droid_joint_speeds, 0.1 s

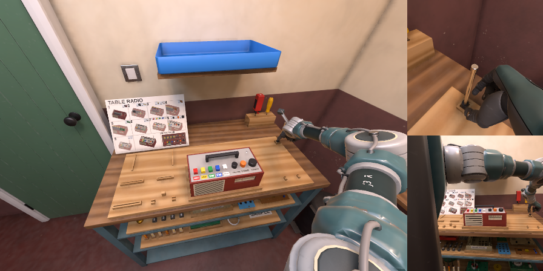R joints 78 81 -109 57 60 -36 109, 462 -766 71, 42 -4 -91, -10 -99 -1, 15, tips 15 26 125, 15 68 126, 6 44 74, -10 40 66, -21 39 60. Torso joints 725. Base. Head -31 40. Camera 125 -50 637, 66 -39 -64, -51 -86 0

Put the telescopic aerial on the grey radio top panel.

[-0.20, -0.21, -0.03, -0.27, 0.12, 0.17, 0.05, 0.84, 0.000, 0.000, 0.000, 0.000, 0.000, 0.000, 0.000, 0.000, 0.000, 0.000, 0.000, 0.000, 0.000, 0.000, 0.000, 0.000, 0.000, 0.000, 0.00, 0.00, 0.00]
